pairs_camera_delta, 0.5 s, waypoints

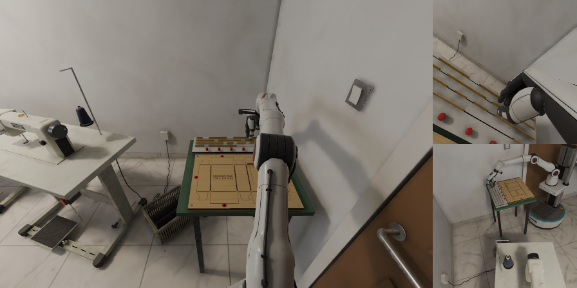R 203 -52 1083, -2 83 56, -1 -56 83, 7, tips 21 52 177, 34 81 178, 9 81 178, -14 57 94, -31 56 84. Base. Head -23 36. Camera 1473, 0 -81 -59

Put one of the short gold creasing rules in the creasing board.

position x=+0 y=+22 z=+22 rotation rx=+0.8 ry=+0.1 rz=+0.0 grip=+1 thumb thumb_x=+0 thumb_y=+0 thumb_z=+0 index index_x=+0 index_y=+0 index_z=+0 middle middle_x=+0 middle_y=+0 middle_z=+0 ring ring_x=+0 ring_y=+0 ring_z=+0 little little_x=+0 little_y=+0 little_z=+0
